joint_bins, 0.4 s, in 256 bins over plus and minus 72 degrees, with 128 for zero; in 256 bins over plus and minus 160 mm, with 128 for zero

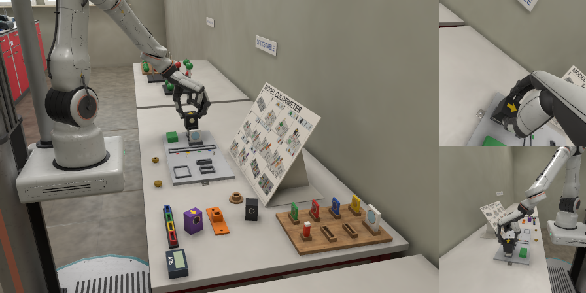R joints -49 7 127 -67 39 85, 459 330 109, 0 -1 -100, 100 0 0, 47, tips 21 32 176, 34 100 178, 9 100 178, -14 61 80, -31 59 72. Torso joints 471. Base. Camera 248 -1117 592, 21 89 -40, 97 -23 -1

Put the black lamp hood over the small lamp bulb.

128 130 129 125 126 132 60 128 128 128 128 128 128 128 128 128 128 128 128 128 128 128 128 128 128 128
